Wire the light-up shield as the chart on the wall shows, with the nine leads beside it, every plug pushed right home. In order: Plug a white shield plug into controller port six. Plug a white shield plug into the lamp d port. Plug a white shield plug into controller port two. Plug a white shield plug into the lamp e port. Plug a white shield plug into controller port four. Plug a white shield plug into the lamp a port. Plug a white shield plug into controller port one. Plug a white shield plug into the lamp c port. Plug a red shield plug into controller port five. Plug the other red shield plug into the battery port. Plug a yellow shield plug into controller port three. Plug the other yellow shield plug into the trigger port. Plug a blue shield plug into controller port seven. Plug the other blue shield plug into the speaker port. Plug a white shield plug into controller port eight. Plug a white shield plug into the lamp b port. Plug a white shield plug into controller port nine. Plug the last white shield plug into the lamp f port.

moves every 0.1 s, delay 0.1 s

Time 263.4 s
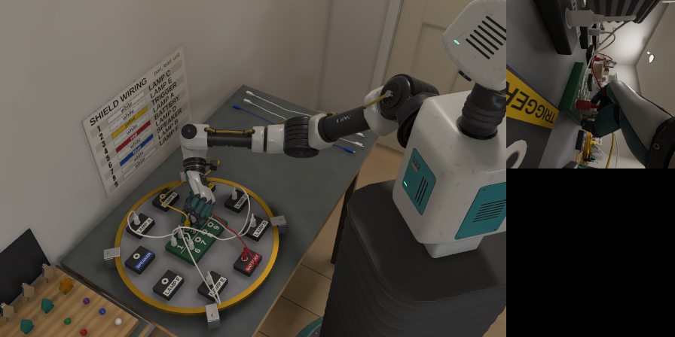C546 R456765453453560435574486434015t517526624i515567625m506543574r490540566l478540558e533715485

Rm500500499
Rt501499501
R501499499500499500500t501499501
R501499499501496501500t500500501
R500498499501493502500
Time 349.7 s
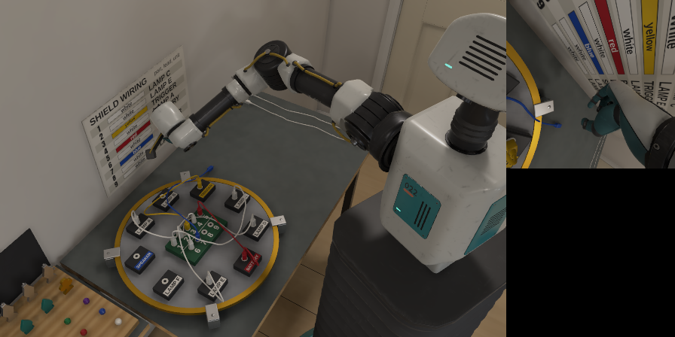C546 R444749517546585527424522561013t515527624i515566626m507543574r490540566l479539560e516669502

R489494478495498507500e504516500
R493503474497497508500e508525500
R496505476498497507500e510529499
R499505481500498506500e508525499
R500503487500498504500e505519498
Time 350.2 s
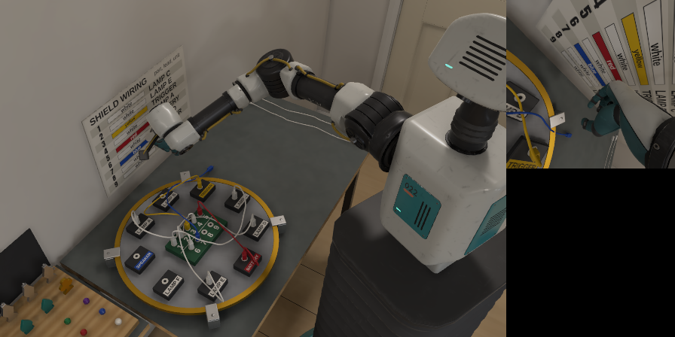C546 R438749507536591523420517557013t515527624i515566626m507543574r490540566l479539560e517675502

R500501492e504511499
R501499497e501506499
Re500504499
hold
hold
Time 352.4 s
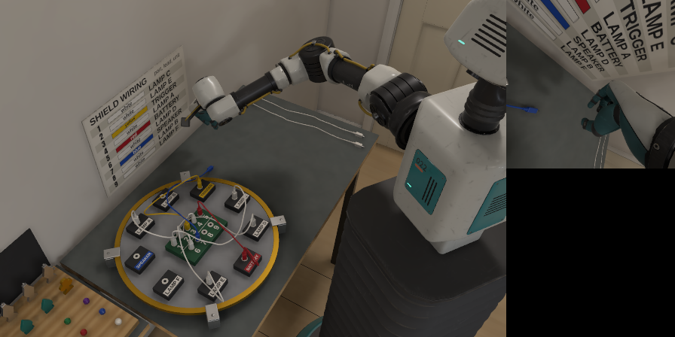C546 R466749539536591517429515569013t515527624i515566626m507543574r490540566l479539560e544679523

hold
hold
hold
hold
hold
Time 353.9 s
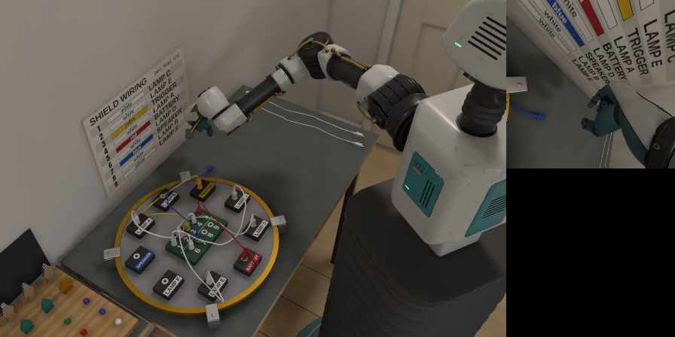C546 R461752532524593527418505557013t515527624i515566626m507543574r490540566l479539560e545676524

R507518475500487504500
R511522478500490502500
R512522484500493501500
R510518488501495501500
R506513493
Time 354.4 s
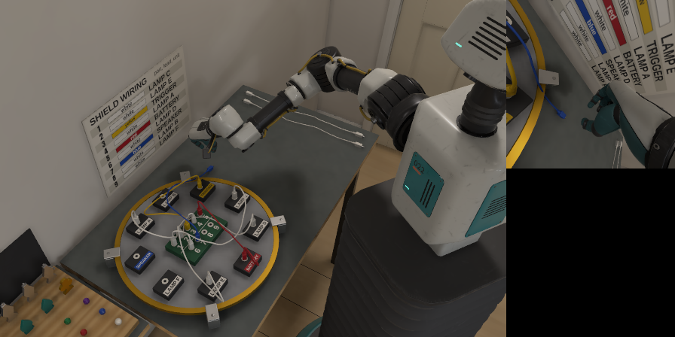C546 R464761523515594530409500542013t515527624i515566626m507543574r490540566l479539560e552687523

R503508496500499500500
hold
hold
hold
hold
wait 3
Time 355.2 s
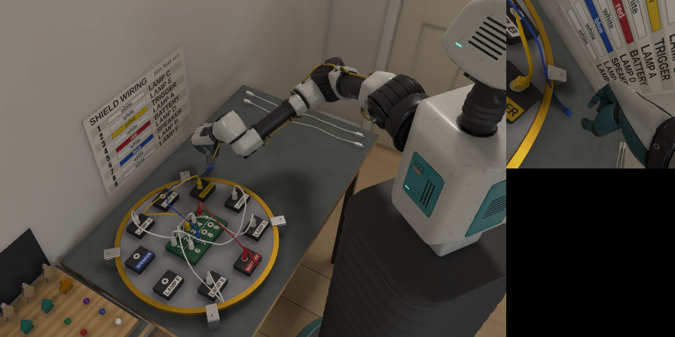C546 R465764522514594531409500541013t515527624i515566626m507543574r490540566l479539560e555694521

hold
hold
R499499499
hold
hold
R500498500
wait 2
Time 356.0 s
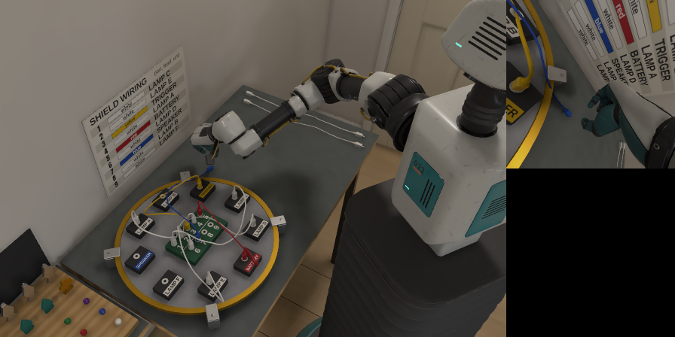C546 R465765522514594531409500541013t515527624i515566626m507543574r490540566l479539560e555694520

R501500498
R500503497
R500509496499499501500
R500514495
R500517494
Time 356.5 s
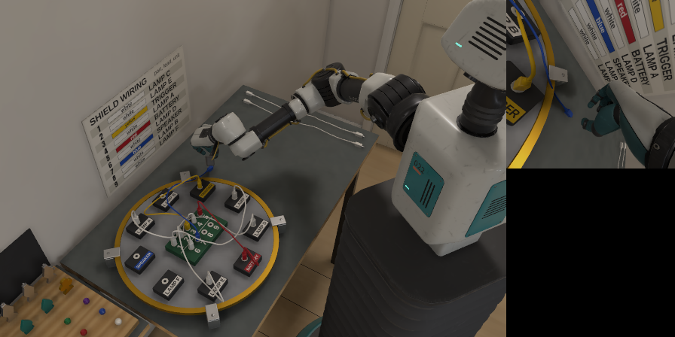C546 R465766522514594531409500540013t515527624i515566626m507543574r490540566l479539560e556698519

R499516493499499500500
R499512494
R499508496
hold
hold
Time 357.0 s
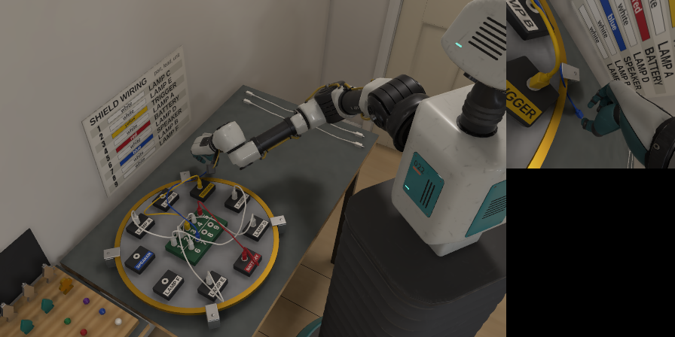C546 R464773520513595529408500539013t515527624i515566626m507543574r490540566l479539560e558708513

hold
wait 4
R501501499
R501503499500500501500
R500507499
R500509499
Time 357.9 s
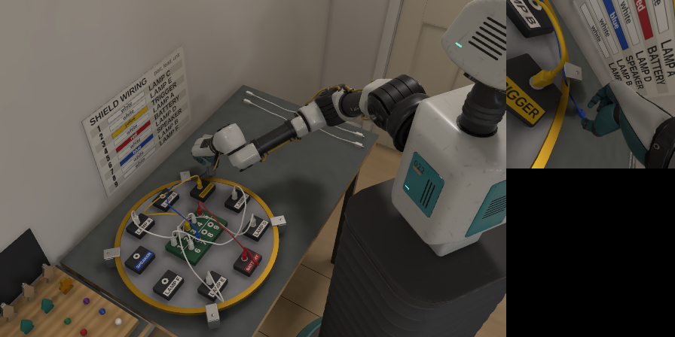C546 R464775520512595529408500539013t515527624i515566626m507543574r490540566l479539560e558709512

R500510499
R501509499
R500505499
R500503499
hold
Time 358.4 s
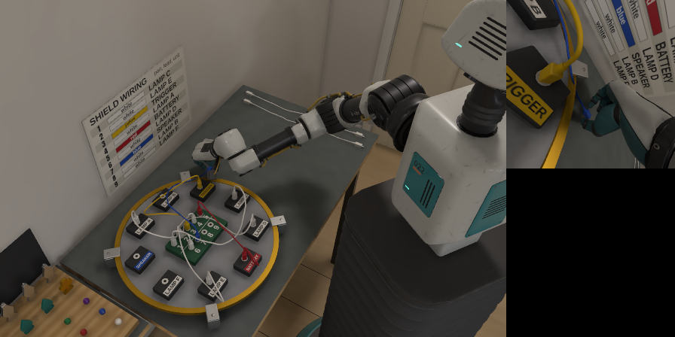C546 R464779520512595529408500539013t515527624i515566626m507543574r490540566l479539560e559713509

hold
R500499499
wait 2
Rt500505500i500495500
hold
Ri500494500
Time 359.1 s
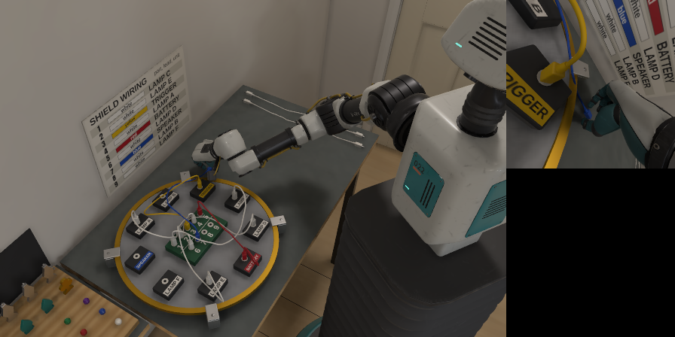C546 R464780520512595529408500539012t515528624i515566626m507543574r490540566l479539560e559713508

Rt500504500i501494500
Rt500504500i501494500
Ri501494500
Rt500500499i500498500
Rt501509497i502490496m500500499r500500499l500500499
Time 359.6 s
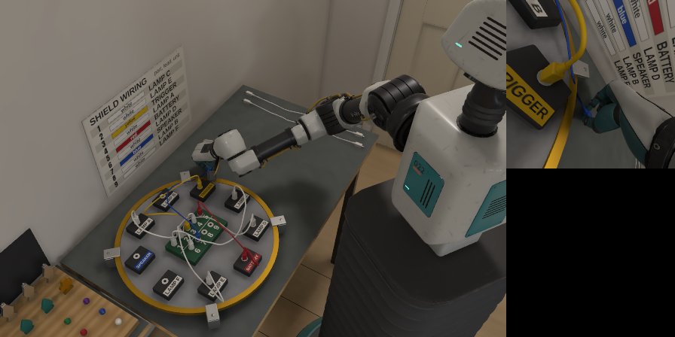C546 R464780520512595529408500539002t515533625i516558626m506543574r490540566l479539560e559713508

Rt502519493i503481491m500500497r500500497l500500497
Rt503525490i505476488l501500497
Rt503525490i504478489m500500497r500500497
Rm500500497r500500497l501501497
Rm500500497
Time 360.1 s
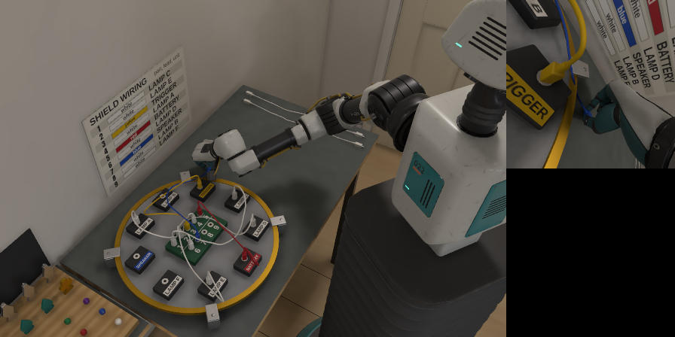C546 R464780520512595529408500539000t515534624i516555625m507543571r490540563l479539557e559713508

Rm500500497r500500497
Rm500500497r500500497l500500498
R500498499
R500496498m500500497r500501497l500500498
R500493497
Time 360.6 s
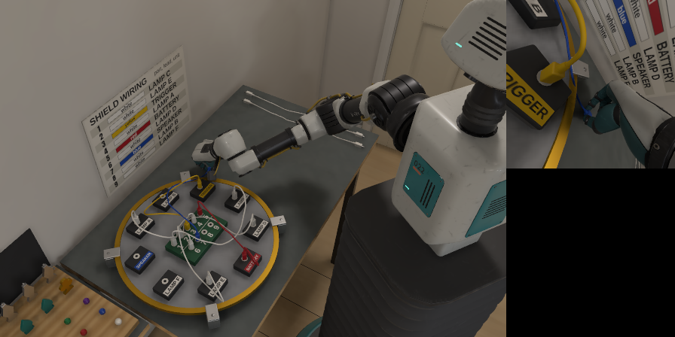C546 R464780520512595529408500539000t514535623i518555625m507543567r490540559l479540553e559713508

R499487495
R498481495t506524490m500501498r499501499l500501499
R497471495
R496462496499500501500
R494455495499501502500m500501499r500502499l500501499
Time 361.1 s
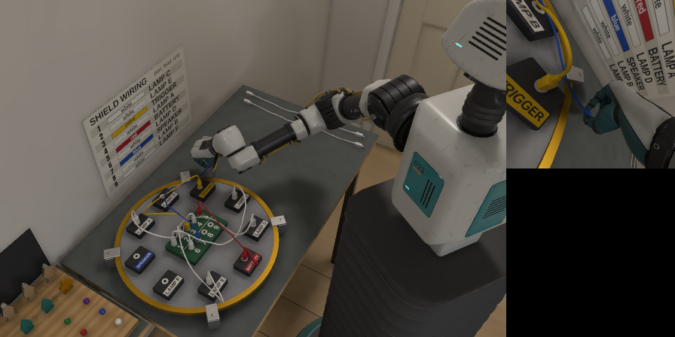C546 R464774518512595529408499539000t514535623i518555625m507544563r490541557l479541552e558709511

R493453493498503503500
R489454488497505504500
R484454485495507507500
R479458483494509510500t506524490e475448509
R476459483493511513500e483476502
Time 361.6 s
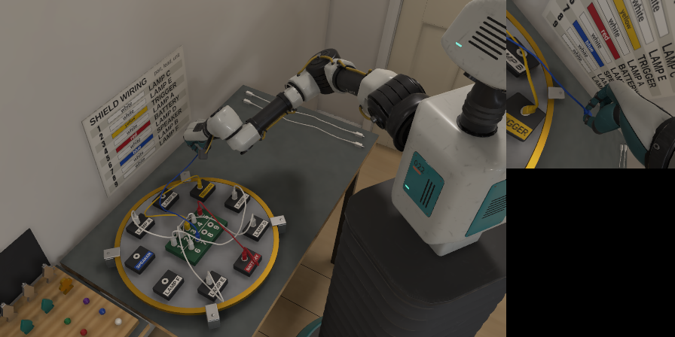C546 R459753515507597525410495544000t515535623i518556625m507545562r490543556l478542551e550685523

R477465484492512515500e497515494
R479468486492513516500
R482473486493512516500
R483475485493512517500
R484475484493512517500t507524490
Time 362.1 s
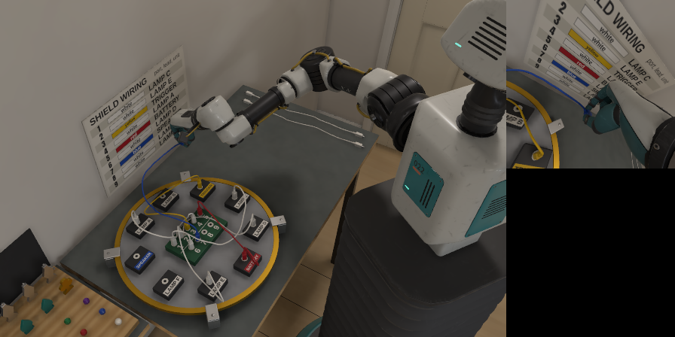C546 R448738507488598514423482561000t515535623i518556625m507545562r490543556l478542551e547687520

R484474484493512518500
R485472485493511518500
R485471487494511518500
R483469490494511518500
R483469492494510517500
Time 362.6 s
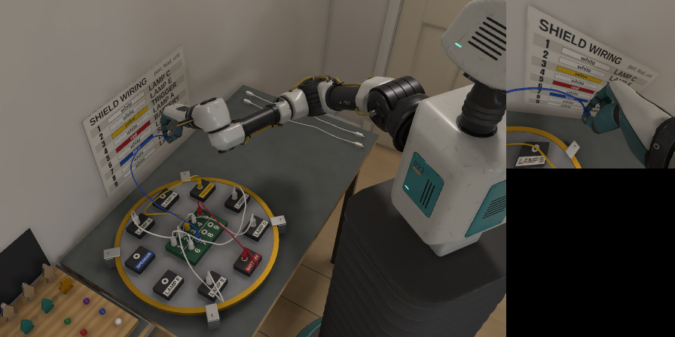C546 R439726501463592508443471577001t518535624i518556625m507545562r490543556l478542551e545702512

R484472494495508515500t502524490
R488476495496507512500
R491483497497505509500
R495489498498504506500
hold
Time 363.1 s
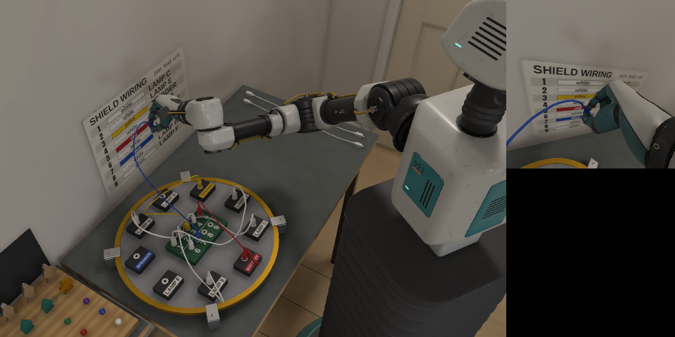C546 R432714498444583507461467586001t518535624i518556625m507545562r490543556l478542551e540709502

hold
hold
B503502503
B511506513
B523513526
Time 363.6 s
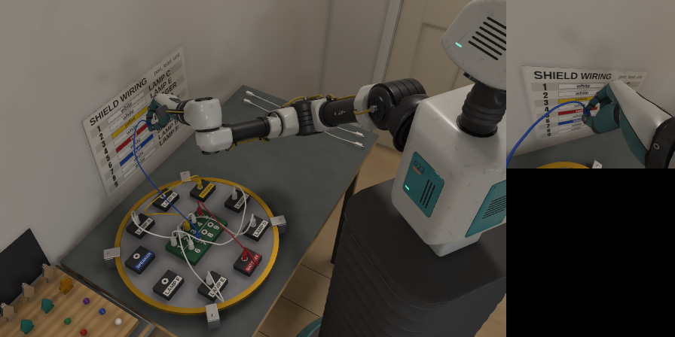C546 R431713497442581506462466586001t518535624i518556625m507545562r490543556l478542551e539710501

R496499494501500500500 B533519537
B538523543
R496499494 B538522542
B532519536
B522512525
